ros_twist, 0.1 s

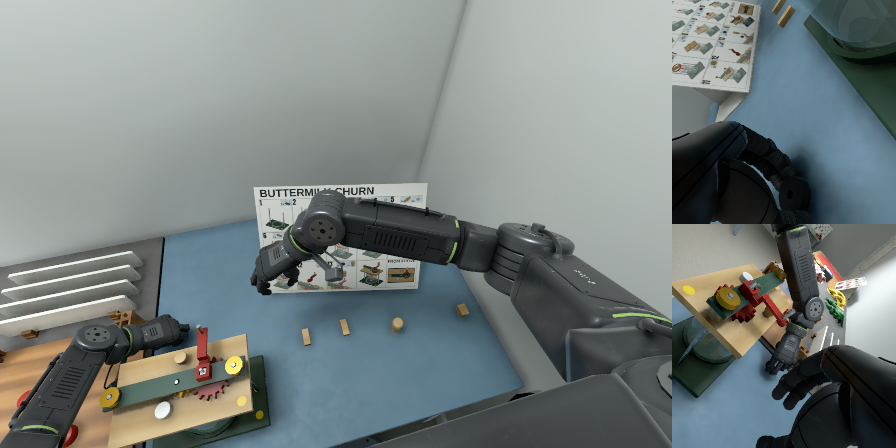R 432 16 252, 7 2 -100, -2 100 2, 31, tips 13 18 105, 20 61 106, 5 62 106, -9 33 56, -18 32 50. L 478 302 15, 24 6 -97, -26 96 0, 25, tips 13 -18 105, 20 -57 106, 5 -56 106, -8 -34 55, -18 -33 50. Base. Camera 127 -19 809, 60 -15 -79, -25 -97 0

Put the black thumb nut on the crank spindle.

right_twist: {linear: {x: 0.000, y: 0.000, z: 0.000}, angular: {x: 0.00, y: 0.00, z: 0.00}}
right_gripper: {position: 0.031}
right_thumb: {thumb_x: 0.000, thumb_y: 0.000, thumb_z: 0.000}
right_index: {index_x: 0.000, index_y: 0.000, index_z: 0.000}
right_middle: {middle_x: 0.000, middle_y: 0.000, middle_z: 0.000}
right_ring: {ring_x: 0.000, ring_y: 0.000, ring_z: 0.000}
right_little: {little_x: 0.000, little_y: 0.000, little_z: 0.000}
left_twist: {linear: {x: 0.001, y: 0.001, z: 0.006}, angular: {x: 0.00, y: 0.00, z: 0.00}}
left_gripper: {position: 0.008}
left_thumb: {thumb_x: 0.005, thumb_y: -0.042, thumb_z: -0.015}
left_index: {index_x: -0.005, index_y: 0.013, index_z: -0.006}
left_middle: {middle_x: 0.000, middle_y: 0.016, middle_z: -0.011}
left_ring: {ring_x: 0.000, ring_y: 0.000, ring_z: -0.015}
left_little: {little_x: 0.009, little_y: 0.001, little_z: -0.015}
cmd_vel: {linear: {x: 0.000, y: 0.000}, angular: {z: 0.00}}
